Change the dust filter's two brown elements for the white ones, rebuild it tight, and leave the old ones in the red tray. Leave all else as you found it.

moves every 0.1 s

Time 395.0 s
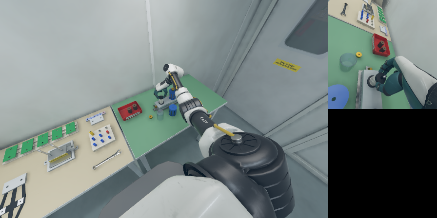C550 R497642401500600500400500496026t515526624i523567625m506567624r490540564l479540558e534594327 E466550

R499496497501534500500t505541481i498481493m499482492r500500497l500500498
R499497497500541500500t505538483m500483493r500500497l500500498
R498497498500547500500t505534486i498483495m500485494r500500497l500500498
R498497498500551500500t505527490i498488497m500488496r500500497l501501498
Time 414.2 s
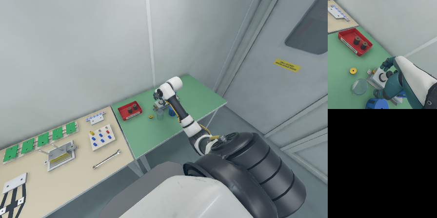C550 R495636381500600500434500575063t514508624i524585625m507586625r490541566l478539559e545618301 E466550

R497524464499505500500
R498519476500504500500
R499512488
R499505495
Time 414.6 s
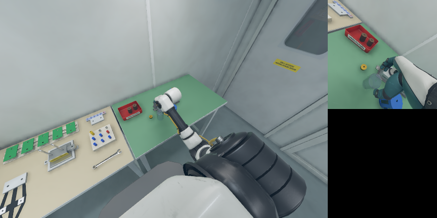C550 R494643373500600500438500579063t514508624i524585625m507586625r490541566l478539559e546624290 E466550

R499501498
hold
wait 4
R499499500
hold
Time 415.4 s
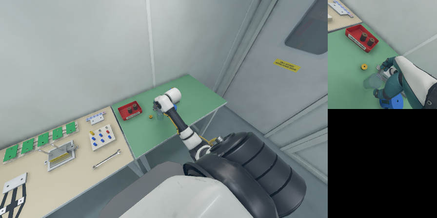C550 R494644373500600500438500579063t514508624i524585625m507586625r490541566l478539559e545624289 E466550

hold
R499498499
hold
R499499499
R499509498
R500520498t501506500i500494500m500495500
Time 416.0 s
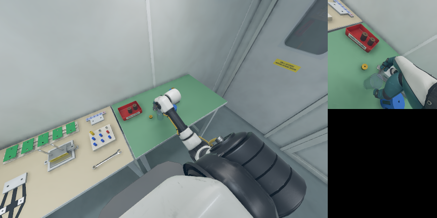C550 R494646372500600500438500578062t514508624i524585625m507586625r490541566l478539559e545624289 E466550

R500523498t501513500i500487500m500488500
R499518499m500488500
R499510499t500503500i499499500m500499500
Rt501509499i499499500m500499499r500500498l501500499
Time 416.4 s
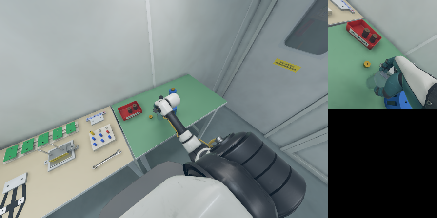C550 R494653373500600500438500579048t515515624i524577625m507578626r490541566l478539559e545625286 E466550

Rt501516497i499496499m499496498r500500497l501500497
Rt501517497i499493499m499493498
Rt501517497i499491499m500491498r500500497l501500497
R499494500i499490499r500500497
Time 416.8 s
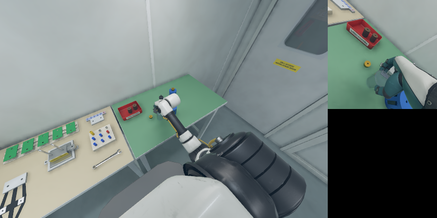C550 R494653373500600500438500579045t515517624i524577625m506578625r490540562l479540556e545625286 E466550

R499481500l500500498
R499465503r500500497l500500498
R500450509
R501444516i499491499r500501497l500501498
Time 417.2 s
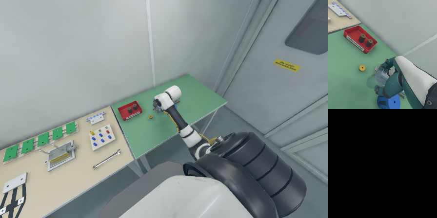C550 R494638375500600500438500579045t515517624i524576625m506578625r490540559l479540554e545623292 E466550

R501442525
R501446532
R501452538r500501498l500501498
R502462541
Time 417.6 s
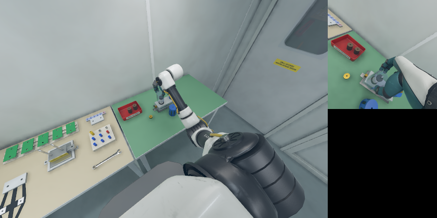C550 R495617389500600500438500578045t515517624i524576625m506578625r490541557l478541551e542613309 E466550

R502479538
R502499530t500517497r500502499
R501519519
R500533509
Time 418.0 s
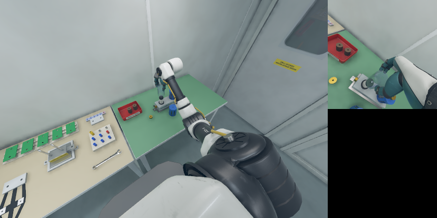C550 R496620401500600499438500578045t515517624i524576625m506578625r490543556l478541551e538606317 E466550

R500538502
R500534499
R500526498
R499516498
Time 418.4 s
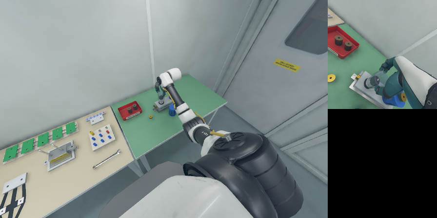C550 R496633402500600500438500578045t515517624i524576625m506578625r490543556l478541551e538610313 E466550

hold
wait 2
R500498499
hold
R500499499499501501500
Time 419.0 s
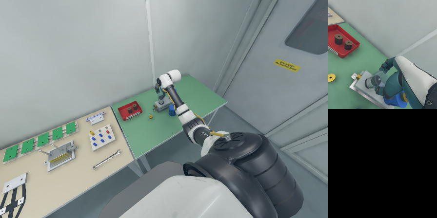C550 R496634402500600500438500579045t515517624i524576625m506578625r490543556l478541551e538610313 E466550

R500499498499501502500
R500501498499500502500
R500502498
R500503499
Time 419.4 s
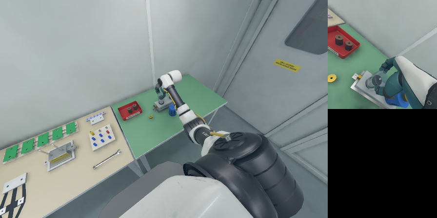C550 R496635401498600498438500579045t515517624i524576625m506578625r490543556l478541551e539610313 E466550

R500503499
R499504498
R499503498
R500503498
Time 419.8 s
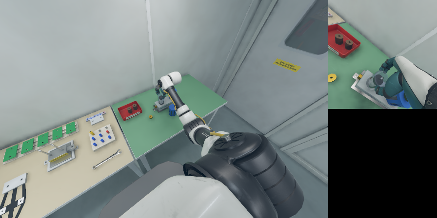C550 R496638401497600498438500579045t515517624i524576625m506578625r490543556l478541551e539611312 E466550

R500503499
R500504499
R500503498t502517498m500492499
R500503498
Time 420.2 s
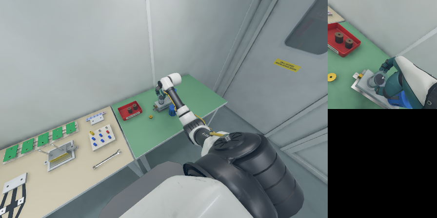C550 R496640402497600498438500579045t515517624i524576625m506578625r490543556l478541551e539611311 E466550

R499503499
R500502499
R500502498
hold
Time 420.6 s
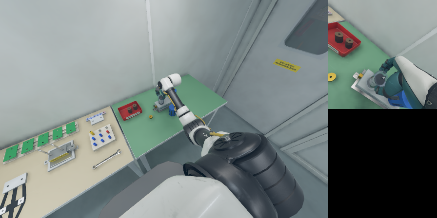C550 R496640402497600499438499579045t515517625i524576625m506577625r490543556l478541551e539611312 E466550

hold
R500498499500500500500
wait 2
R499499499
R500498498
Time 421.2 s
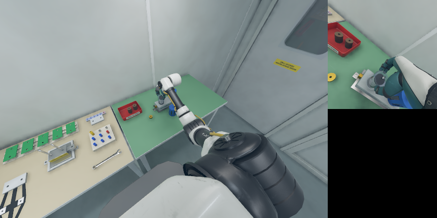C550 R496640402497600499438499579045t515517625i524576626m506577625r490543556l478541551e539611312 E466550

hold
R500498499
hold
Rt500513498i499493499m500494499
R499500498t500504500i500498500m500498500
R499502498t500499500i500501500m500501500
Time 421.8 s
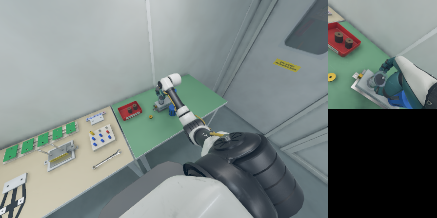C550 R496640402497600499438499579046t515516625i524576626m506578626r490543556l478541551e539611311 E466550

R500502498t500497500i500503500m500503500
Rt500495500i500505500m500505500
Rt500494500i500507500m500507500r500498504l500499504
Rt500496500i500505500m500503500l500499503
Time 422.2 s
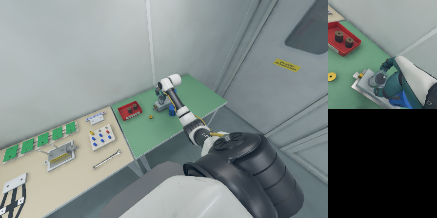C550 R496641402497600499438500579058t515510625i524583626m506584626r490542558l478541553e539611311 E466550

Rt500499500i500502500r500498507l501498505
Rr500499504l500500503
Rr500500504l500500503
R500497498r500500502l500500503
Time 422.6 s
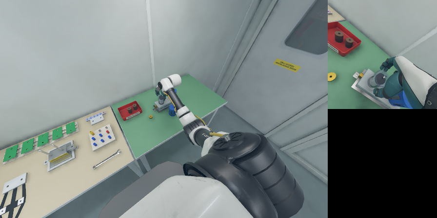C550 R496641402497600499438499579059t515510625i524584626m506584626r490541563l478540557e539612311 E466550

Rr500500502l500500502
R500498498r500500502
Rl501500501
Rr500499501l501499501
hold
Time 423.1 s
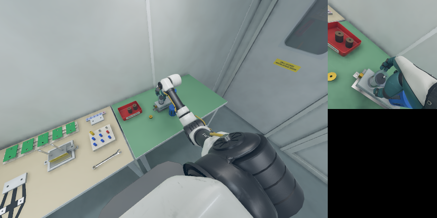C550 R496641401497600499438499579059t515510625i524584626m506584626r490541566l479540559e539612311 E466550

R500491499t500495500i500505500m500505500
R499479499499500499500
R500467498
R503459495
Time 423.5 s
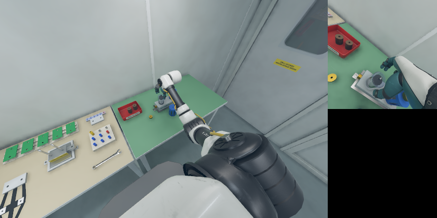C550 R496634401498600498438501579068t515506625i524588626m506588626r490540566l479539559e539610313 E466550

R509464490
R518478484501500499500
R527498478
R534515472
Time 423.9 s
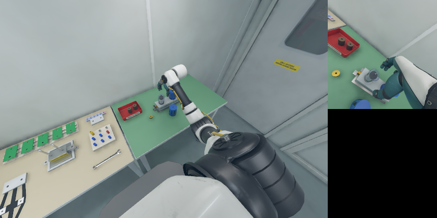C550 R503625396499600499439500579068t515505625i524588626m506589626r490540566l479539559e550609312 E466550

R535528470500500499500
R531533472
R523531479
R515525486500500500500
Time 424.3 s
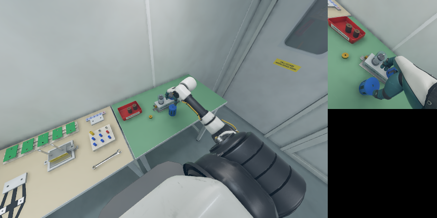C550 R516638385500600499439501579068t515505625i524588626m506589626r490540566l479539559e572609301 E466550

R507514493
R502506497
hold
hold
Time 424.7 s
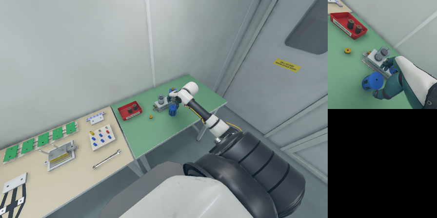C550 R518643384500600499439500579068t515505625i524588626m506589626r490540566l479539559e576608298 E466550

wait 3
R499499500
hold
R498499500
hold
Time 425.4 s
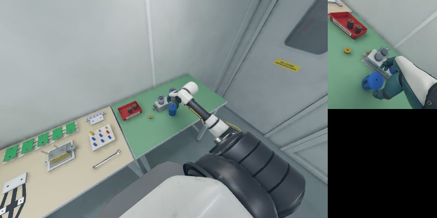C550 R518643384500600499439500579068t515505625i524588626m506589626r490540566l479539559e575609299 E466550

hold
hold
R500510499
R500521499501499500500t500504500i500495500m500494500
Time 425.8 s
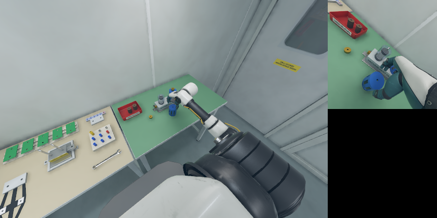C550 R518646384500600499438500579068t515505625i524588626m506589626r490540566l479539559e574609298 E466550

R500524499t500510500i500489500m500488500
R499517500t500510500i500489500m500488500
R499509499t500509500i500495500m500495500
Rt500502499i500499499m500498499
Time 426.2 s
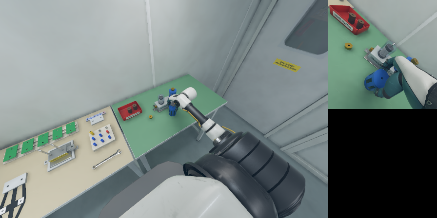C550 R518652384500600500438500578054t514511625i524580626m506580626r490540566l479539559e572612296 E466550

Rt501511499i499496499m500495498r500501498l500500498
Rt502518498i499492499m500491498r500500497
Rt502520498i499491499m500490498l501500497
R499493499t502521497i499489499m500488498r500500497
R499481500r500500497l501501497
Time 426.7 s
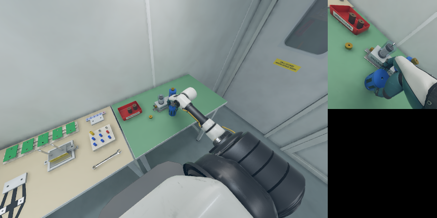C550 R518651384500600500438500578052t515512624i524579625m506579625r491540563l479539556e572612296 E466550

R496465503t502521497
R490451506r500500497l500500498
R485444510l500500498
R481443513r499500497l500500498
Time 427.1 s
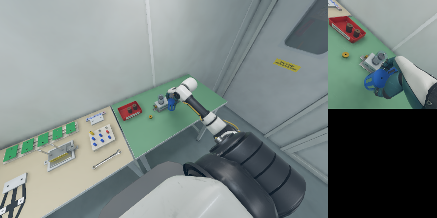C550 R515634386500600500438500578052t515512625i524579625m506579625r491540559l479540554e571608303 E466550

R477445517
R473448520
R470456523r500501499l500501499
R469470524500501499500
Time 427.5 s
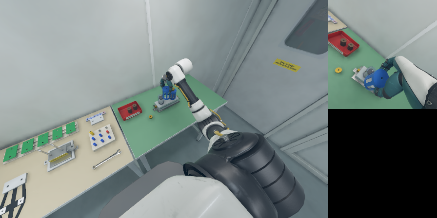C550 R505614395500600500438500578052t515512625i524579625m506579625r490540557l479540552e552605316 E466550

R472489520
R479508514r500502499l500501499
R489519508
R496519502
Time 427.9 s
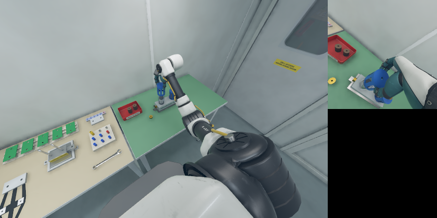C550 R496615402501600499439501579052t515512625i524579625m506579625r490542556l478541551e537604319 E466550

R499513499
R500505498
hold
hold
